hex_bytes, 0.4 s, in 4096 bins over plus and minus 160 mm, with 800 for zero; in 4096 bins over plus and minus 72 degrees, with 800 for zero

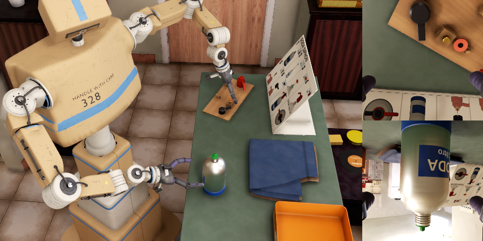R 5 1192 982, 88 34 32, -34 0 94, 110, tips 0 -64 146, 0 63 147. L 191 1200 1453, 33 94 4, -9 0 100, 109, tips 0 62 146, 0 -63 147. Base. Camera 1326, -2 69 73, 100 4 0

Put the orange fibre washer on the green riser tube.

8008008008008008001F98008008008008008007F28B48637CF80676D54A80078C7FD8008D8800800800800
